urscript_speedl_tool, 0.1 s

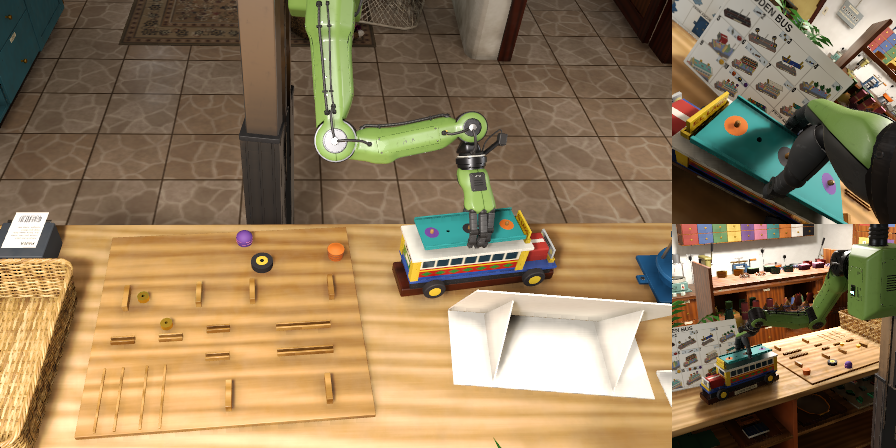R 352 998 980, -1 100 -2, 18 -2 -98, 87, tips 14 -4 124, 20 98 125, 4 98 125, -12 98 121. Base. Camera 1172, 3 72 70, 100 -4 0

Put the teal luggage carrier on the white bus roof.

speedl(in_tool([0.000, 0.000, 0.000, 0.00, 0.00, 0.00]), a=5)
rq_move(64)
set_thumb([0.000, 0.000, 0.000])
set_index([0.000, 0.000, 0.000])
set_middle([0.000, 0.000, 0.000])
set_ring([0.000, 0.000, 0.000])
set_base([0.000, 0.000, 0.00])
